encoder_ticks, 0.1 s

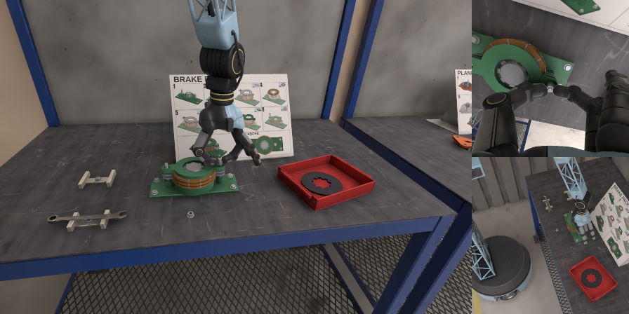R joints 34 69 -3 89 9 22 37, 617 -410 78, 0 1 -100, 16 -99 -1, 9, tips 0 -17 158, 30 107 170, 0 15 160, -30 106 171. Torso joints 892. Base. Camera -1 -283 447, 84 -24 -49, -25 -97 4
2441,2838,2016,3059,2145,2303,2470,9,0,-17,158,30,107,170,0,15,160,-30,106,171,892,0,0,2048

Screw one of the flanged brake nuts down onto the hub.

2395,2842,1954,3061,2287,2310,2692,0,0,-13,155,30,101,173,0,6,156,-30,98,175,892,0,0,2048
